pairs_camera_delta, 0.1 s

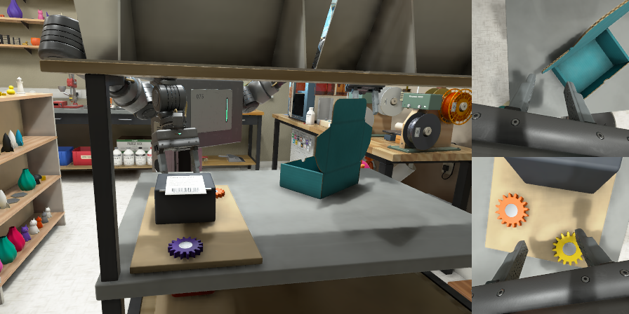R -140 49 801, 17 98 -7, -84 11 -53, 75. L 407 -147 966, -6 96 -28, -100 -5 7, 45. Base. Camera 289, 3 -97 -23

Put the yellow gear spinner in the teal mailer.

R: position x=-30 y=+8 z=-1 rotation rx=+0.6 ry=+0.9 rz=+1.2 | L: position x=+0 y=-2 z=-2 rotation rx=+0.0 ry=+1.7 rz=+0.3 | base forward=+0 left=+0 turn_left=+0.0
